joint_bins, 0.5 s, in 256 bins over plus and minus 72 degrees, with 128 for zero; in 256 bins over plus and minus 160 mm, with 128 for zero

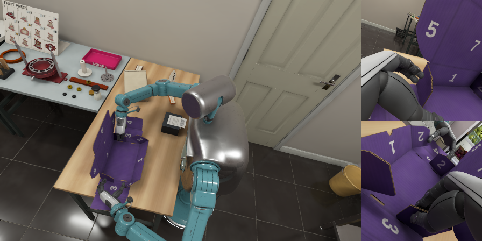R joints 70 33 -62 92 88 -70 -42, 509 -81 53, 0 2 -100, 1 100 2, 0, tips 16 40 124, 21 51 125, 5 52 124. L joints 10 53 -16 110 104 -30 14, 479 194 63, 0 -91 -42, -100 1 -4, 76, tips 15 -1 124, 21 -92 125, 4 -93 125. Torso joints 225. Base. Camera 283 551 1070, -8 -63 -77, -98 -8 16

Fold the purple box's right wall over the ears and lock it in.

128 128 128 128 128 128 128 0 128 128 128 128 128 128 128 128 128 134 125 116 132 108 136 146 203 128 128 128 128 128 128 128 128 128 128 128 128 128
